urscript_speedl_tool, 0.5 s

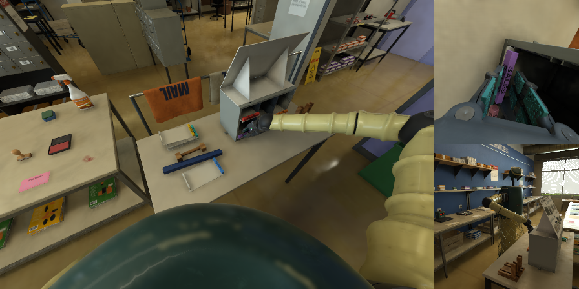R 192 705 662, -26 84 47, -40 -54 74, 24. Base. Head 8 51. Camera 766, 0 78 62, 100 0 0

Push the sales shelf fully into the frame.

speedl(in_tool([0.002, -0.010, -0.061, 0.00, 0.00, -0.01]), a=5)
rq_move(170)
set_base([0.000, 0.000, 0.001])
set_head([0.00, 0.00])
